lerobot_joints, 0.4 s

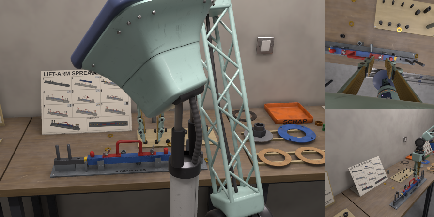R joints 10 20 115 0 45 18, 647 -108 143, 0 -1 -100, -46 -89 1, 44. Torso joints 17. Base. Camera -490 549 869, 77 -48 -42, -53 -85 0
{"j1.pos": 9.8, "j2.pos": 19.8, "j3.pos": 115.3, "j4.pos": -0.5, "j5.pos": 44.9, "j6.pos": 18.1, "grip.pos": 25, "t1.pos": 17.1, "forward.pos": 0.0, "left.pos": 0.0, "turn_left.pos": 0.0}

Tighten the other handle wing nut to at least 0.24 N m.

{"j1.pos": 9.8, "j2.pos": 19.8, "j3.pos": 115.4, "j4.pos": -0.5, "j5.pos": 44.8, "j6.pos": 17.7, "grip.pos": 9, "t1.pos": 17.1, "forward.pos": -0.1, "left.pos": 0.1, "turn_left.pos": 0.0}
